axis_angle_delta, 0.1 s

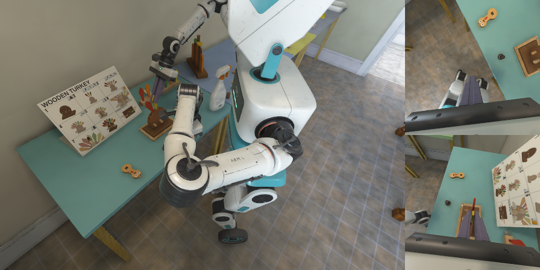R 485 -183 190, 32 39 -87, 77 -64 0, 10. L 316 84 182, 0 0 -100, 50 -87 0, 0. Base. Camera 306 578 820, -6 -65 -75, -100 1 7

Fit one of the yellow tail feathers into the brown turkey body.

right position: 0.0 0.0 0.0; rotation: -0.75 0.66 -0.11 0.4; gripper: 2.5
left position: 0.0 0.0 0.0; gripper: 0.0
base: 0.0 0.0 0.0
